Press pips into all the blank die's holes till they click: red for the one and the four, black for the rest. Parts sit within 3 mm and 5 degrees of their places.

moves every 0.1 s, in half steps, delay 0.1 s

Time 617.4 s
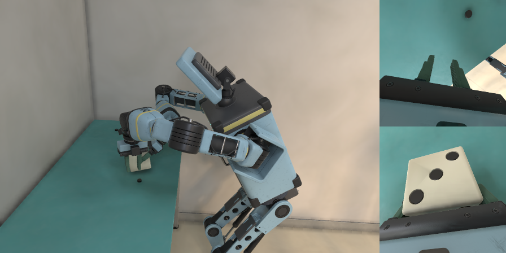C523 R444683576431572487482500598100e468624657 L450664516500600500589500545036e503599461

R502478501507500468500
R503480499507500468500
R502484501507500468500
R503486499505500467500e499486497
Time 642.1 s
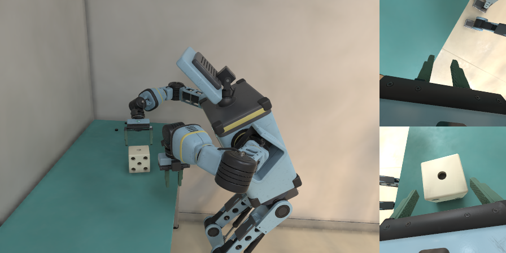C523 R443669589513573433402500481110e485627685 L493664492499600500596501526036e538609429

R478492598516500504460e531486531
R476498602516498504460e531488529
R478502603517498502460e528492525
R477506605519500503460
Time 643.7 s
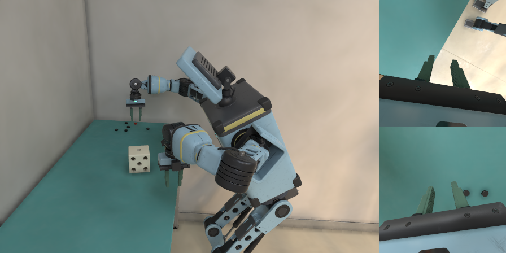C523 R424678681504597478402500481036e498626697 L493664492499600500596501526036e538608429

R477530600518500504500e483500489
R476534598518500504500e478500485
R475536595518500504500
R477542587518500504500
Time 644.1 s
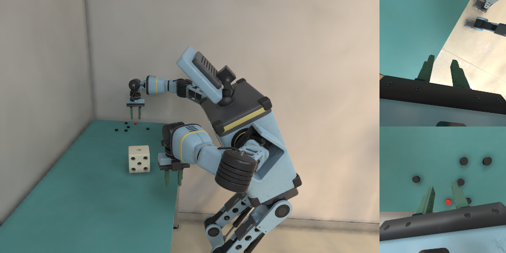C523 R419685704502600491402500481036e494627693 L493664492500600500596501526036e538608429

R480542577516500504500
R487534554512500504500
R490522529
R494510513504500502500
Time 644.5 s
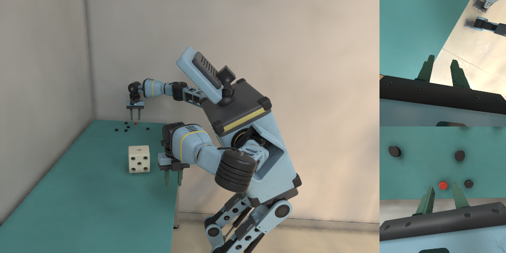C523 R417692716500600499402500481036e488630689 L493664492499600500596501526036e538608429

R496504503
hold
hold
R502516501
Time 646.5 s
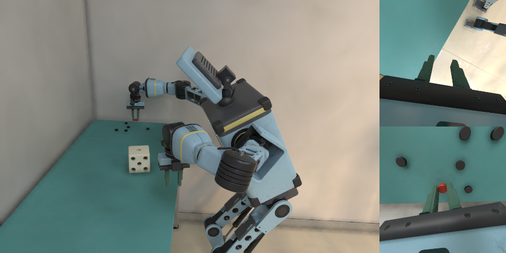C523 R419686705499600500402499481019e496627695 L493664492499600500596501526036e538608429

R522460402e523480516 Le500502500
R523466400
R524470398
R523474395501500498500
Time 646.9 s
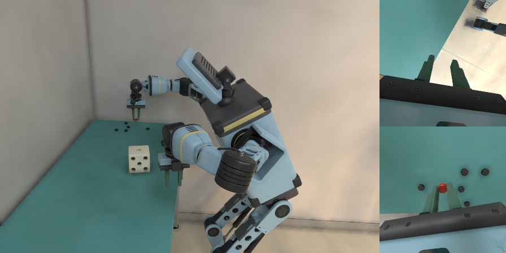C523 R424678683499600500402499481019e500624698 L493664492500600500596500526036e538609429

R523478395
R521480394
R521480394e482480482
R524482393
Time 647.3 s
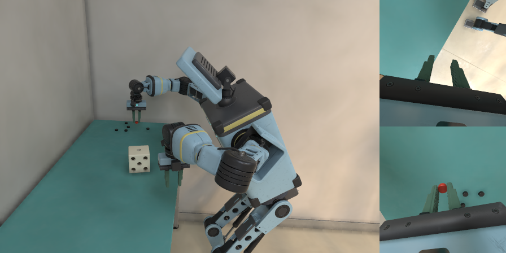C523 R428674659500600501402500481019e497621695 L493664492500600500596500526036e538609429

R523484395
R523486395
R523490395
R521492394
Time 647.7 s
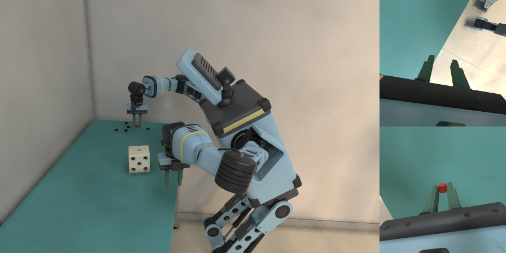C523 R433670636500600501402500481019e489618688 L493664492499600500596501526036e538609429

R521492394e460480454
R523494395e460476446
R521496394e460480442
R521498394e459484435
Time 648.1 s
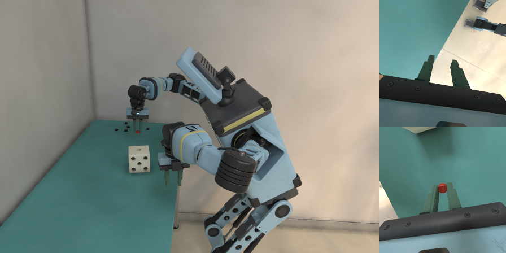C523 R438669612500600501402500481019e480613676 L493664492500600500596501526036e538609429

R522498393
R522500393
R521502399
R519506407
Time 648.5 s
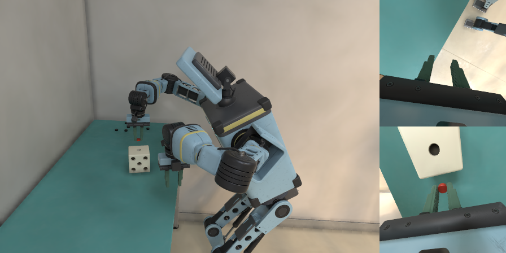C523 R443669588500600500402500481019e472611659 L493664492500600500596501526036e538609429

R513506428e482492442
R510504453
R505500476
R502500492
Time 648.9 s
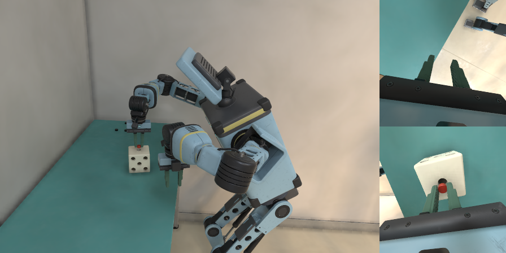C523 R445670577500600500402500481019e469610650 L493664492499600500596501526036e538609429

hold
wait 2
R500506500
R500514500501502503500
R500518500501508503500
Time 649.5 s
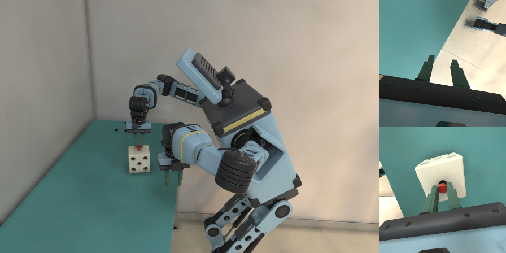C523 R445671576500600500402500481019e469611650 L493664492499600500596501526036e538609429

R498516499500516500500
R498510499500524500500
R500506500500530500500
R500502500500520500500
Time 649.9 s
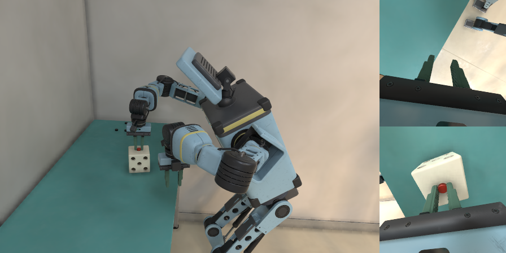C523 R445674576499600501400499495019e468611649 L493664492499600500596501526036e538609429

hold
hold
R500502500500500500510
R500502500500500500506
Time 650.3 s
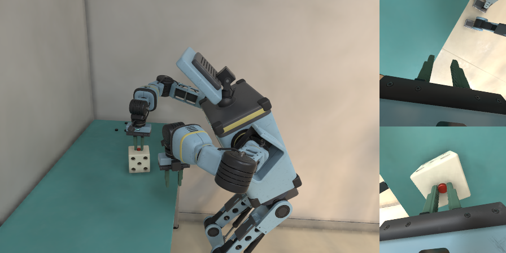C523 R445674576499600501400499501019e468611649 L493664492499600500596501526036e538609429

hold
R500502500
R500500500
R500496500
R500490500500500500484
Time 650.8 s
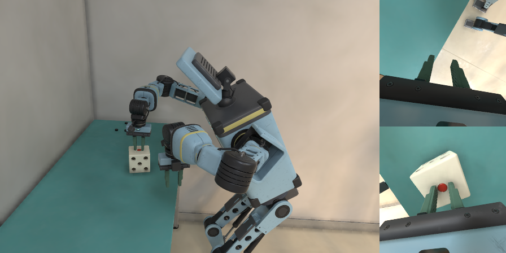C523 R445674576499600501400499501025e468611649 L493664492499600500596501526036e538609429

hold
R500500500
R500512500
R500520500
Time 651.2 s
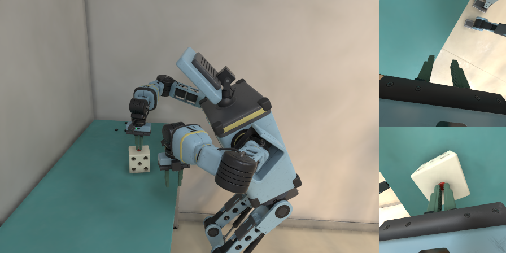C523 R445673576499600501400499501007e468611649 L493664492499600500596501526036e538609429

R500520500
R499528502
hold
R499528502
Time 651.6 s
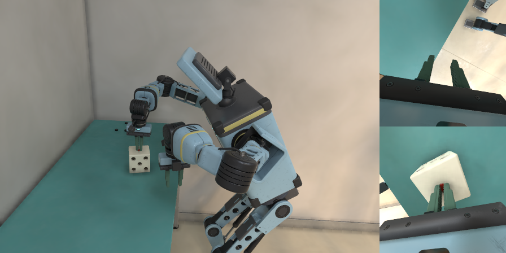C523 R445674576499600500400499501007e468612649 L493664492499600500596501526036e538609429

hold
hold
R499512502
R500496500504500500500
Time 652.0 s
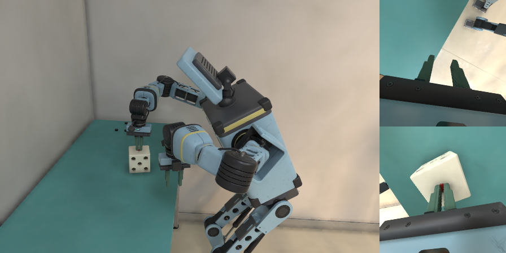C523 R445674576500600500400500501007e468612649 L493664492499600500596501526036e538609429

R500482500514494503500
R501472498525486503540
R502476492531484504540e499466439
R501484489532484503540e500470433
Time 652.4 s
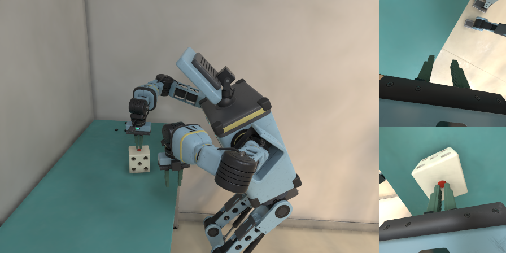C523 R445669576497599516400499493022e468607640 L493664492499600500596501526036e538609429

R501492489530484502540
R503500490526484502540
R502504492519488503540
R500504496513494502540
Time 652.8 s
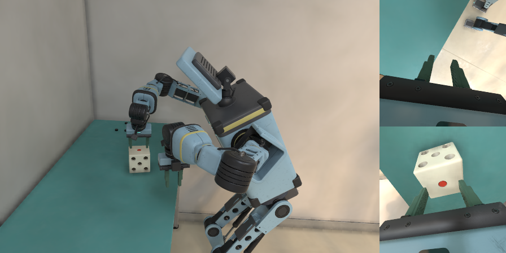C523 R446669573493594534402500481080e468604628 L493664492499600500596501526036e538609429

R499502497506498501530
hold
hold
hold
R501512503
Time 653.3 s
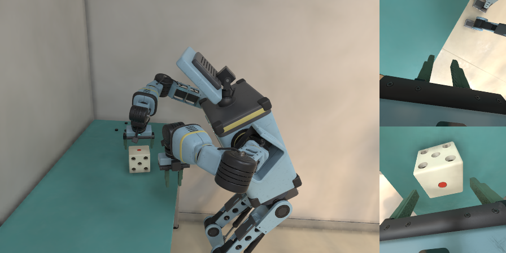C523 R446669573493593537402500481110e468604626 L493664492499600500596501526036e538609429

R502526505500498500500
R500546509
R499560511
R499562511
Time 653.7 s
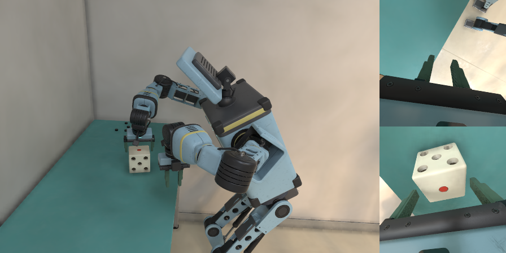C523 R446677574492593537402500480110e466609628 L493664492499600500596501526036e538609429

R497554510
R496538507
R498522504
hold
